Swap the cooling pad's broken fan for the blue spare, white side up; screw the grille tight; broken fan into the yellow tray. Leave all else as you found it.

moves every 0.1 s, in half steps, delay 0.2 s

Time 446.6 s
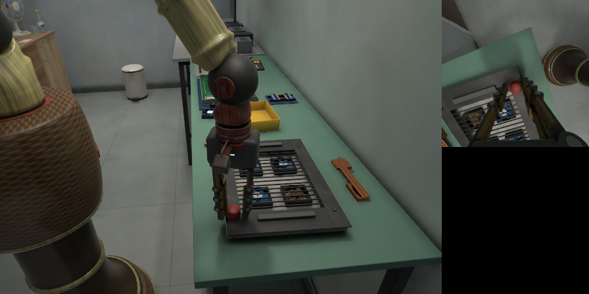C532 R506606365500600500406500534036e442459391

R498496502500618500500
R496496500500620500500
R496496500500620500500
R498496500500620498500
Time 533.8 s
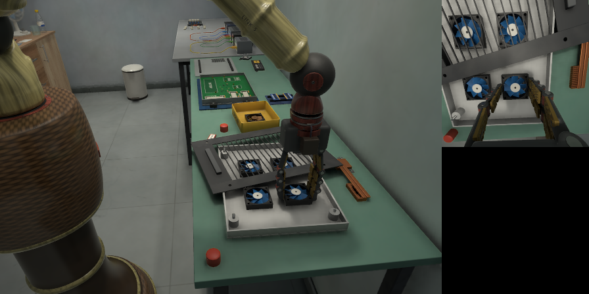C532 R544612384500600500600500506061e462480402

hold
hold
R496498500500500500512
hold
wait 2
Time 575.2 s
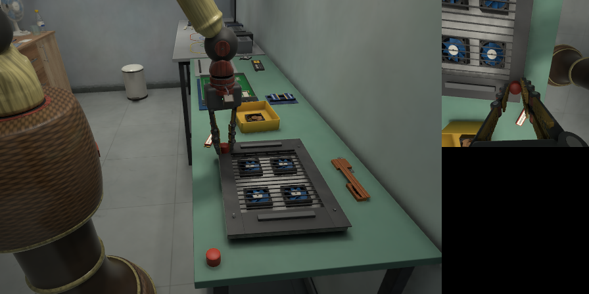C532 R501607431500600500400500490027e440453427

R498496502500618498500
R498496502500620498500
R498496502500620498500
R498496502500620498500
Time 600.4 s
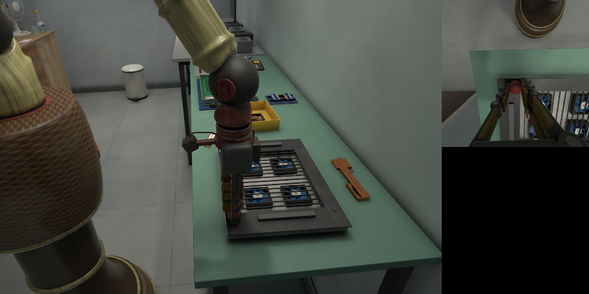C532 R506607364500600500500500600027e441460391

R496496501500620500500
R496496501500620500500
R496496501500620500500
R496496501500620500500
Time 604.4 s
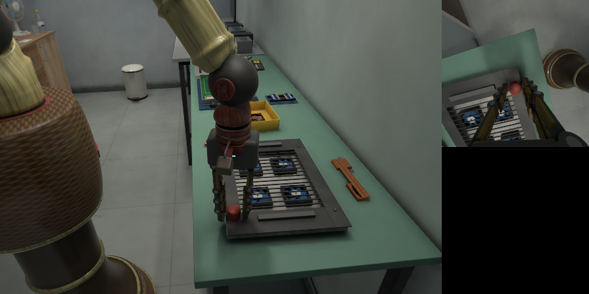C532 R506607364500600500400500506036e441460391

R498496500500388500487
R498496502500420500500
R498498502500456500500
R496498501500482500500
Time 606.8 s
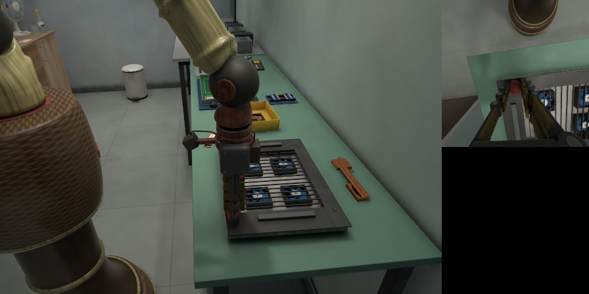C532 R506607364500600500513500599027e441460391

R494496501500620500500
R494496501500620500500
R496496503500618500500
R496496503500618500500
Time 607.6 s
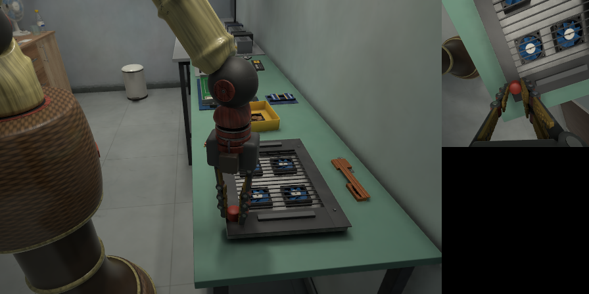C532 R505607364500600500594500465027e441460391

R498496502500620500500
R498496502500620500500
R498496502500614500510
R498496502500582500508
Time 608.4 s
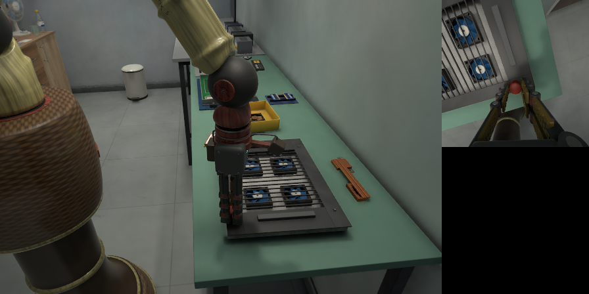C532 R505607365500600500478500402030e441460391

R498496502500404500500
R496496501500384500500
R496496501500380500500
R498496500500380500500
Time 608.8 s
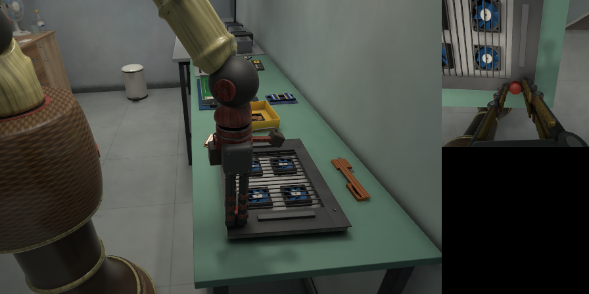C532 R506607365500600500526500404035e441460391

R498496500500382500500
R498496500500382500500
R496496501500380500500
R496496501500380500500
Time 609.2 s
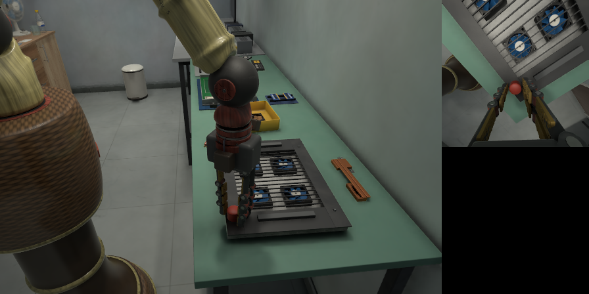C532 R506607364500600500592500461035e441460391

R498496502500382500500
R498496500500382500500
R498496500500380500500
R498496500500380500500
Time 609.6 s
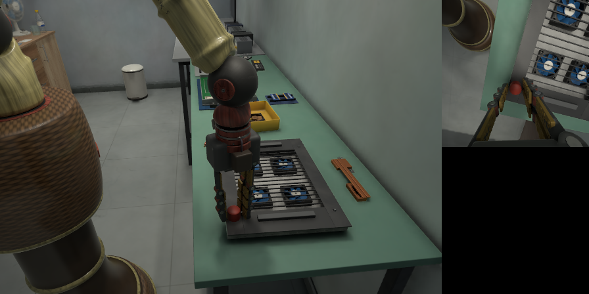C532 R505607365500600500588500548035e441460392

R498496500500382500500
R496496501500382500500
R496496501500380500500
R498496502500380500500
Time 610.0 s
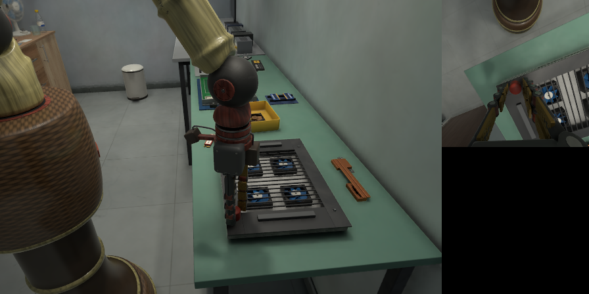C532 R506607364500600500517500598035e441460391

R498496500500382500500
R498498500500382500500
R498498502500380500500
R498496502498380500500
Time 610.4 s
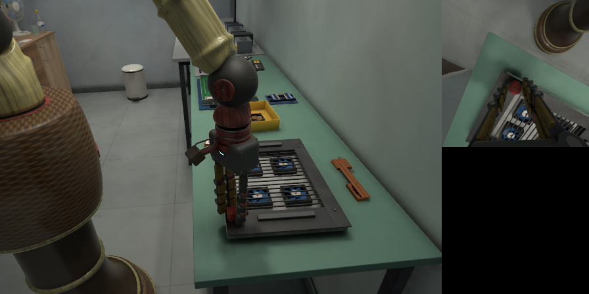C532 R505607364500600500434500575035e441460391

R496496501498380500500
R496496501500382500500
R498496500500382500500
R498496500500380500500
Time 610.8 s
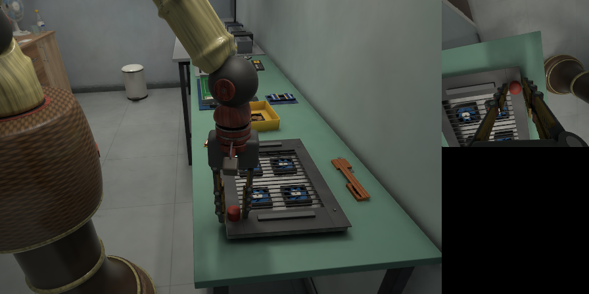C532 R505607365500600500400500494035e441460392

R498496502500386500488
R498496502500420500500
R496496500500456500500
R496496500500482500500
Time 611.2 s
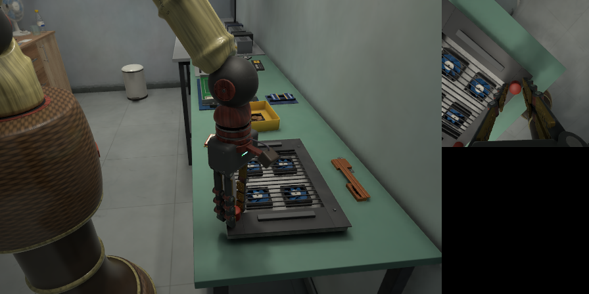C532 R506607365500600500438500421035e441460391

hold
hold
hold
hold
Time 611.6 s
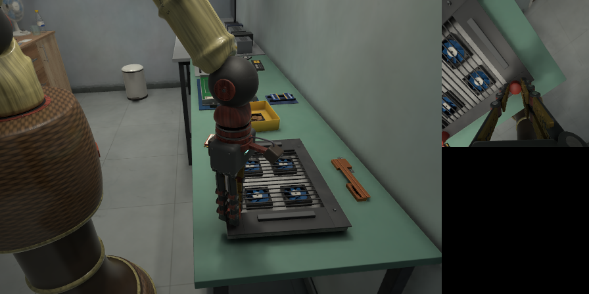C532 R506607365500600500449500414027e441460391

R498496500500500500496
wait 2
R496496500500550500500
R496496500500600500500
R496496500500618500500
R496496500500620500500
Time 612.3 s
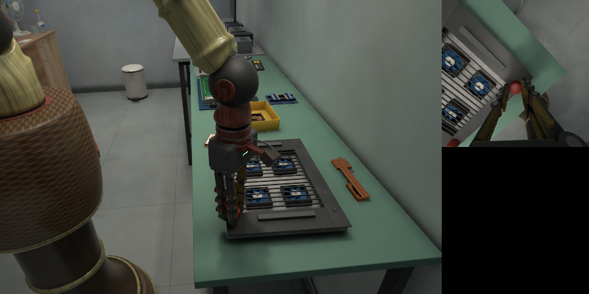C532 R506607365500600500429500429027e441460391

R496496500500622500500
R496496500500622500500
R496496500500620500500
R496496500500620500500
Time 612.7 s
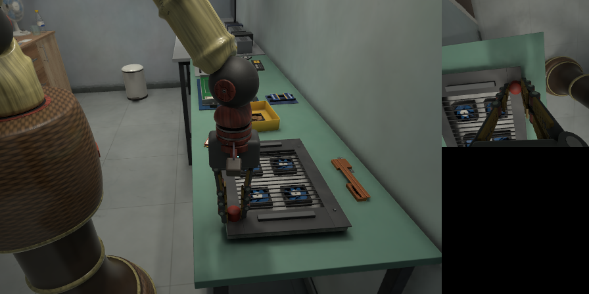C532 R506607365500600500401500511027e441460391

R496496501498622500500
R496496501498622500500
R496496501500620500500
R496496501500620498500
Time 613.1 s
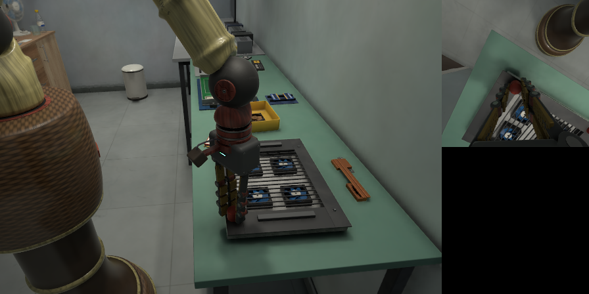C532 R506607364500600500448500585027e441460391

R496496501500620498500
R496496501500618500500
R496496501500618500500
R496496501500620500500
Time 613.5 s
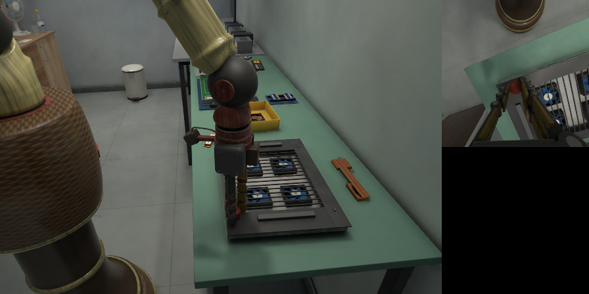C532 R506607364500600500535500594027e441460391

R496496501500620500500
R496496501500620498500
R496496501500618498500
R498496502500618498500
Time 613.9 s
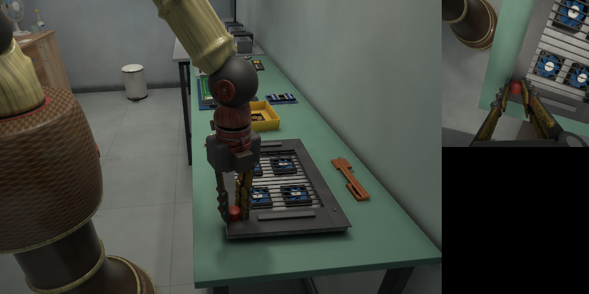C532 R506607364500600500595500531027e441460391

R498496502500620498500
R498496502500620498500
R498496502500620498500
R498496502500618498500
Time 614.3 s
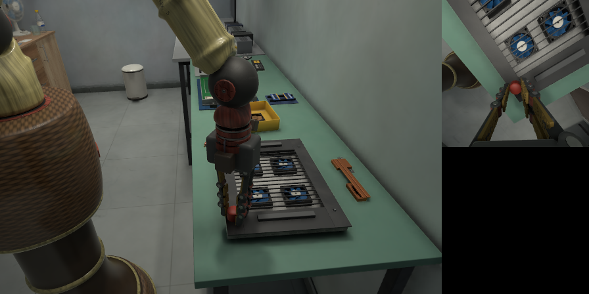C532 R505608364499600500584500445027e441460391

R498496502500618498500
R498496500500614498510
R498496500498584500509
R498496500498548500500
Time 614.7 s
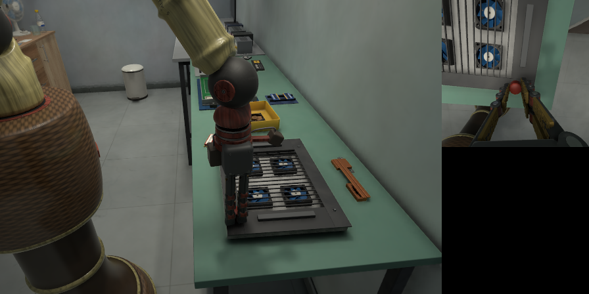C532 R505608365500600500510500400027e441460391

hold
R496496501500494498500
R496496501500448500500
R498496500500406500500
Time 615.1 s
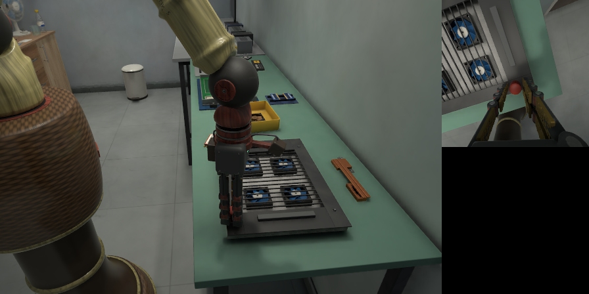C532 R506608364500600500479500402036e442460391

R500496500500386500500
R498496502500384500500
R496496501500384500500
R496496501500382500500
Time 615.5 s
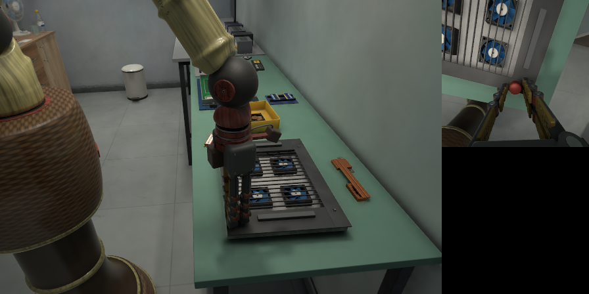C532 R506608364500600500546500411036e441460391

R498496500500382500500
R498496500500384500500
R498496500500384500500
R496496501500390500481
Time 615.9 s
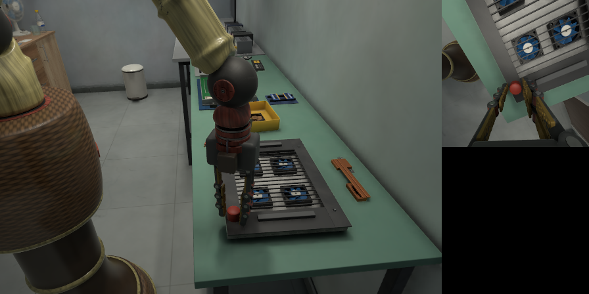C532 R506607364500600500598500480036e441460391

R496496501500420500500
R498496502500456500500
R498496500500482500500
hold
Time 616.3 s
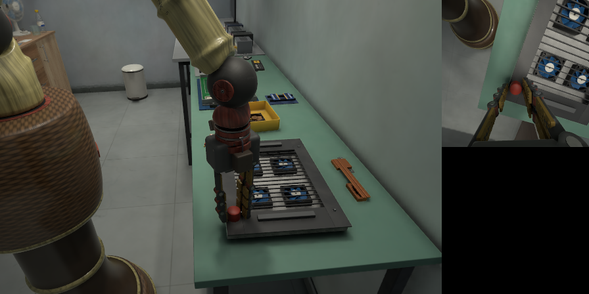C532 R505607365500600500588500547035e441460391

hold
hold
hold
R498498500500536500500
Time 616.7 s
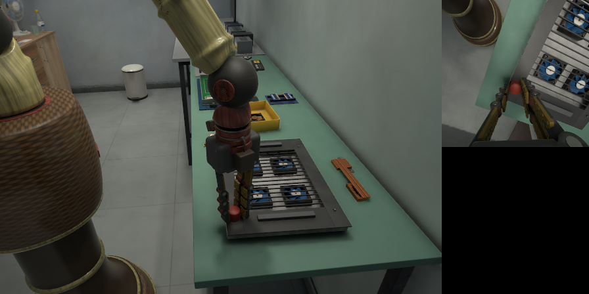C532 R505607365500600500586500551027e441460391

R498498500500572500500
R498498500500586500500
R498498500500586500500
R498498500500574500500
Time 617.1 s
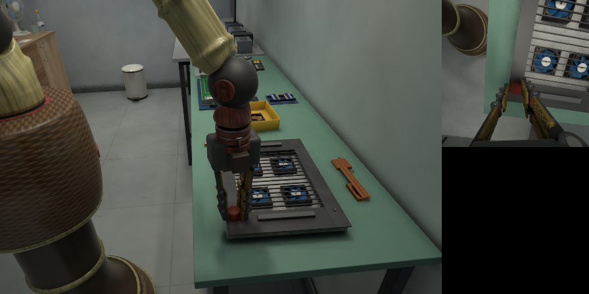C532 R505607365500600500598500519027e441460391

R498498500500562500500
R498498500500558500500
R496498500500556500500
R496498500500556500500
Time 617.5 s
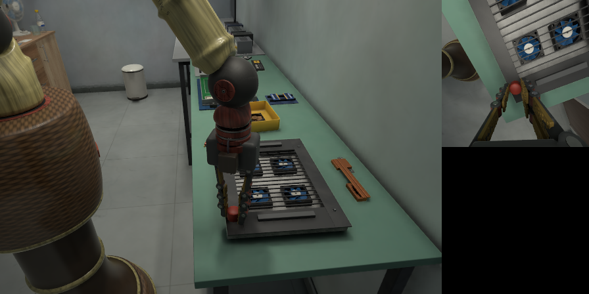C532 R506607365500600500594500466027e442460391

R498496502500492500500
hold
hold
hold
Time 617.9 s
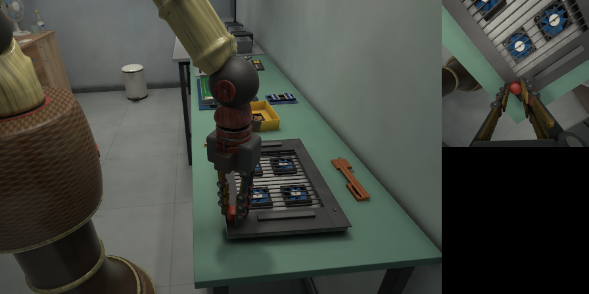C532 R506607365499600501589501454026e442460391

hold
R498496502498530498500
R498496502498558498500
R498496502498546498500
R498496500498520498500
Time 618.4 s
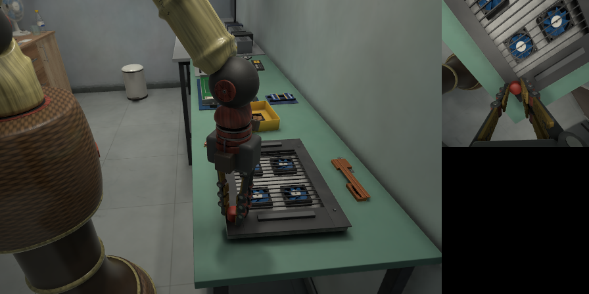C532 R506607365499600500585501448026e442460391

hold
hold
R498496500500504498515
hold
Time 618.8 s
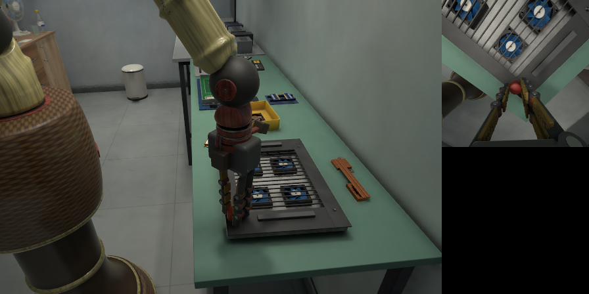C532 R506607365499600500574500432026e442460392

hold
hold
hold
hold
hold
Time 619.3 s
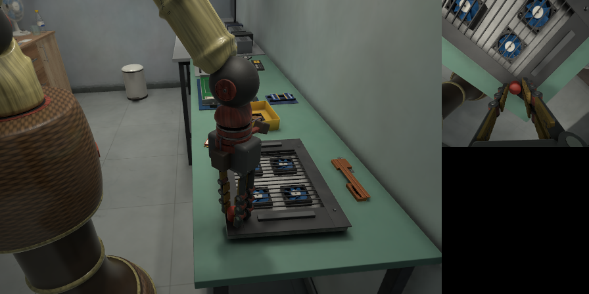C532 R506607364500600500573500432037e442460391

R498496502
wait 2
R498474502
R498448504500498500540
R499422512500492498540
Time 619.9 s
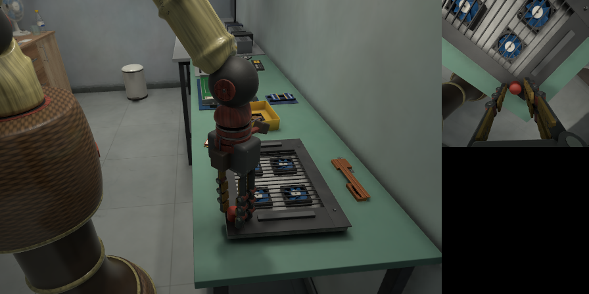C532 R506607365500600500573500431042e441460391

R499416524500480500540
R501430528500446500540
R501454526500412500540
R501466526500398502540
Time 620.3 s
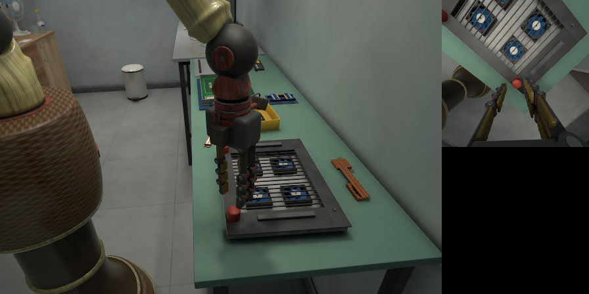C532 R506594367500600500577499437043e436451395

R502466529500396502540
R500464532500396500534
R500464536500396500500
R499464538500400500500
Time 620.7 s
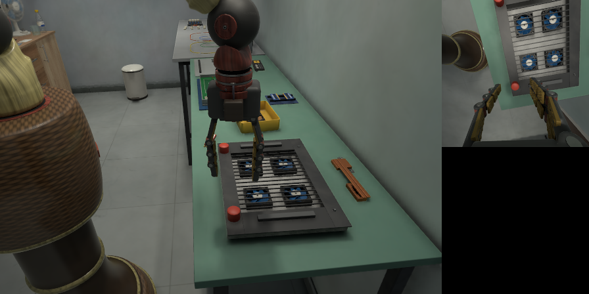C532 R507585373500600500600500503075e433446399

R500466536500406500500
R500472530500420502500
R501476522500436500500
R500482514502456500500
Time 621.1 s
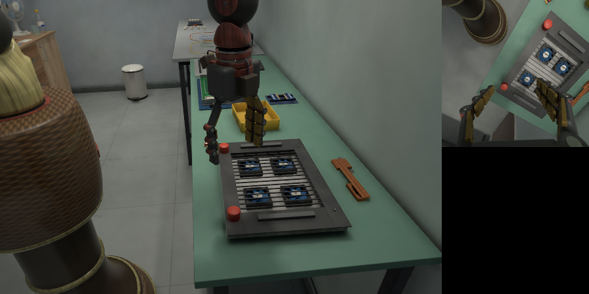C532 R507578381501600500570500571100e429442404

R497488510502474500500
hold
R496496501500498500500
hold
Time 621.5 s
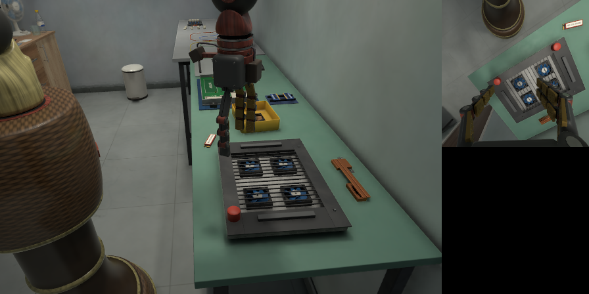C532 R507575385500600501540499592100e428441406

hold
hold
hold
hold
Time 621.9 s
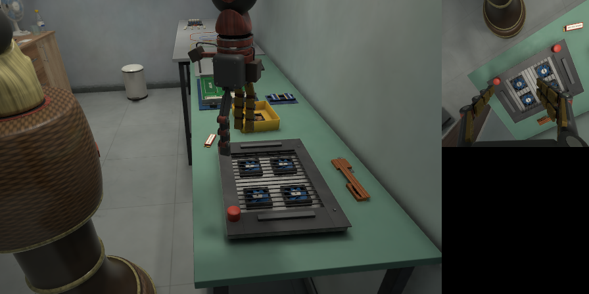C532 R507575385500600501539499592100e428440406

R498496502
hold
hold
hold
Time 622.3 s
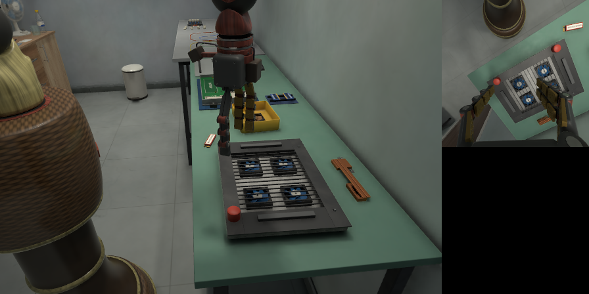C532 R507575385500600501540499592100e428440406

done
